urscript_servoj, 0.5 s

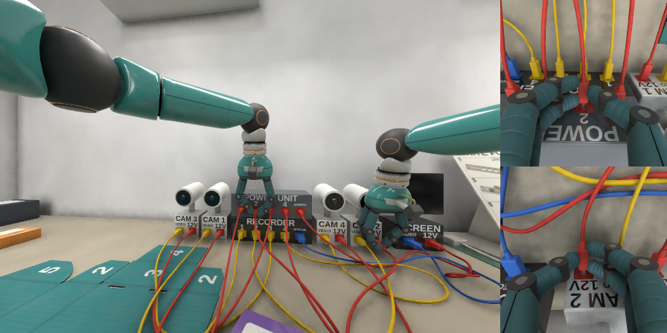R joints 90 57 -72 74 82 -74 -55, 636 -257 879, 21 1 -98, -4 100 0, 6, tips 0 -12 145, 12 11 146, -12 11 146. L joints 107 32 -78 59 87 -82 -41, 637 49 947, 18 0 -98, 3 100 1, 6, tips 0 11 145, 12 -12 146, -12 -11 146. Torso joints 448. Base. Head 7 0. Camera 194 11 1063, 99 12 0, 12 -99 0
servoj([1.5668, 0.9894, -1.2508, 1.2842, 1.4345, -1.2932, -0.9515]) # right
rq_move(243) # right
set_thumb([0.000, -0.012, 0.145]) # right
set_index([0.012, 0.011, 0.146]) # right
set_middle([-0.012, 0.011, 0.146]) # right
servoj([1.8694, 0.5575, -1.3612, 1.0338, 1.5228, -1.4291, -0.7176]) # left
rq_move(243) # left
set_thumb([0.000, 0.011, 0.145]) # left
set_index([0.012, -0.012, 0.146]) # left
set_middle([-0.012, -0.011, 0.146]) # left
set_torso([0.448])
set_base([0.000, 0.000, 0.0000])
set_head([0.1193, 0.0015])

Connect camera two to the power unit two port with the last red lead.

servoj([1.5695, 0.9700, -1.2496, 1.2467, 1.4362, -1.2955, -0.9707]) # right
rq_move(255) # right
set_thumb([0.000, 0.007, 0.135]) # right
set_index([0.012, -0.004, 0.139]) # right
set_middle([-0.012, -0.005, 0.138]) # right
servoj([1.8686, 0.5387, -1.3571, 0.9884, 1.5228, -1.4318, -0.7452]) # left
rq_move(255) # left
set_thumb([0.000, -0.007, 0.136]) # left
set_index([0.012, 0.005, 0.139]) # left
set_middle([-0.012, 0.005, 0.139]) # left
